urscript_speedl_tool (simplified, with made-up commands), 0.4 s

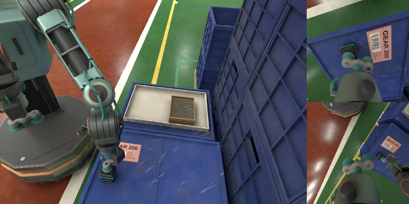R -319 377 310, 0 100 0, 81 0 59, 40. L -116 553 297, -1 100 0, 61 1 79, 0. Camera 1137, 2 69 73, 100 -3 0

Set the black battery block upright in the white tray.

right: speedl(in_tool([0.000, 0.000, 0.000, 0.00, 0.00, 0.00]), a=5)
right: rq_move(0)
left: speedl(in_tool([0.000, 0.000, 0.021, 0.00, 0.00, 0.00]), a=5)
left: rq_move(255)
